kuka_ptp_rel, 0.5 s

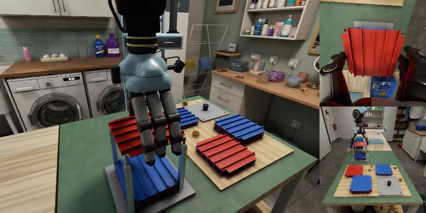R joints 3 54 5 76 -6 51 -19, 868 9 190, -1 0 -100, 92 39 -1, 144, tips 0 -86 176, 30 94 176, 0 82 179, -30 95 176. Torso joints 703. Base. Camera 1213 17 413, -89 7 -44, 7 100 1

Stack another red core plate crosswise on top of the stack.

PTP_REL {A1 -0.41, A2 5.37, A3 -0.42, A4 -0.68, A5 -0.35, A6 -4.69, A7 0.36}
GRIP(129.7)
